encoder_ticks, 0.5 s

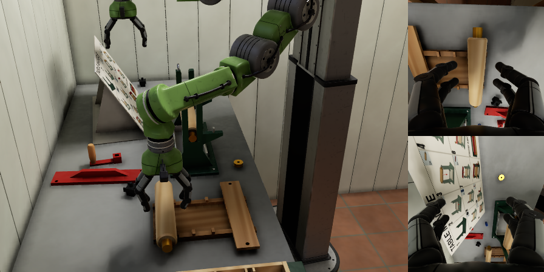R joints 11 -15 84 41 124 142 -60, 502 -283 295, 0 0 -100, -99 13 0, 112, tips 18 -64 147, 18 64 147, -18 64 147, -18 -64 147. L joints 29 5 40 45 145 110 -71, 489 422 114, 0 0 -100, 99 -12 0, 70, tips 18 43 147, 18 -43 147, -18 -43 147, -18 43 147. Torso joints 838. Base. Camera 593 1269 763, -20 -85 -49, -97 24 -1
2179,1883,3005,2510,3462,3667,1367,112,18,-64,147,18,64,147,-18,64,147,-18,-64,147,2376,2106,2500,2562,3694,3295,1236,70,18,43,147,18,-43,147,-18,-43,147,-18,43,147,838,0,0,2048

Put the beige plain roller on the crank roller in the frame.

2179,1884,3004,2509,3462,3667,1367,112,18,-64,147,18,64,147,-18,63,147,-18,-64,147,2323,2082,2457,2583,3726,3231,1321,70,18,44,146,18,-43,147,-18,-43,146,-18,44,147,838,0,0,2048
